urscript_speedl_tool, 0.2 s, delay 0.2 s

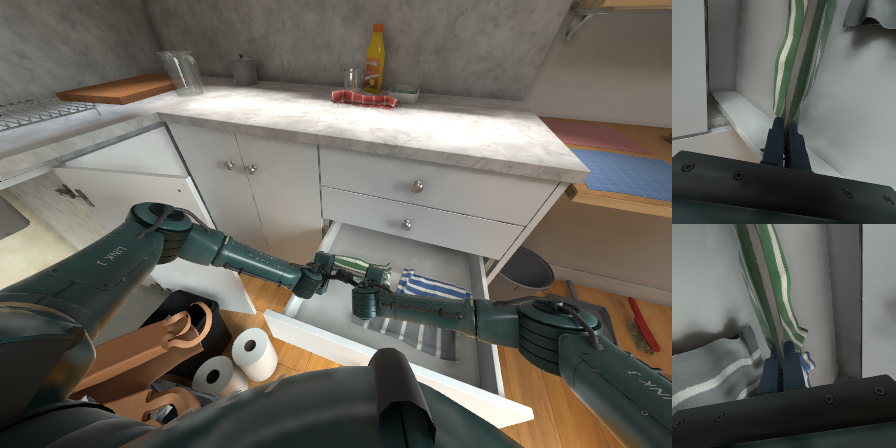R 122 590 397, 27 66 70, 24 -75 61, 3. L -17 590 448, 26 65 71, -24 76 -61, 4. Base. Head 12 42. Camera 1143, 0 67 74, 100 0 0

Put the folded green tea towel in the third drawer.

speedl(in_tool([-0.001, -0.064, -0.010, 0.16, -0.02, -0.02]), a=5) # right
rq_move(247) # right
speedl(in_tool([-0.002, 0.065, -0.008, -0.13, 0.02, -0.02]), a=5) # left
rq_move(247) # left
set_base([0.000, 0.000, 0.00])
set_head([0.00, 0.00])
